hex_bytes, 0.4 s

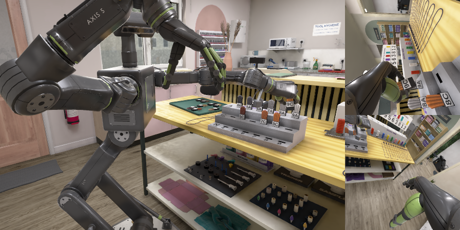R 43 70 485, 0 100 0, 99 0 -10, 96, tips 15 -12 123, 21 106 124, 4 106 125, -13 107 122, -28 104 102. L 511 223 922, 56 60 57, -79 18 58, 16, tips 15 -25 124, 15 -66 125, 7 -45 63, -10 -43 56, -22 -42 51. Base. Camera 421, -1 28 96, 100 2 0

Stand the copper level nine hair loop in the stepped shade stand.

8057FE7FF800800800000800800800800800800800800800800800800800800800ABD81A9A4866739AE9FDB7F483E80F7FA7C48178008007F4800800800800800800800800800
